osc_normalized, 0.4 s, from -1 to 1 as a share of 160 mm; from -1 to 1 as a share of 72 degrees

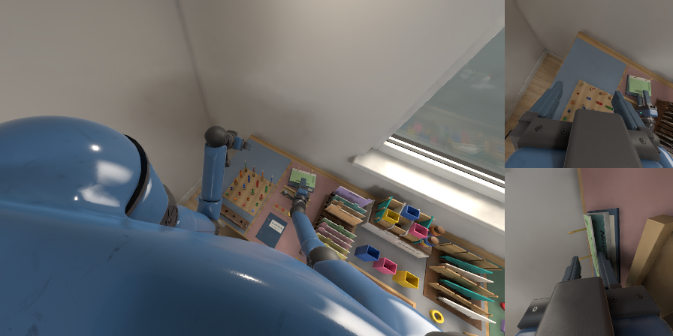R 610 -48 810, 95 10 -29, -29 -3 -96, 35. L 510 300 1084, 57 0 -82, 13 -99 9, 94. Base. Camera 92 29 1695, 47 22 -86, 43 -90 0

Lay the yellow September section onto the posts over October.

[-0.122, -0.013, 0.035, 0.000, 0.000, 0.000, 0.26, 0.000, 0.000, 0.000, 0.000, 0.000, 0.000, -1.00, 0.000, 0.000, 0.000]
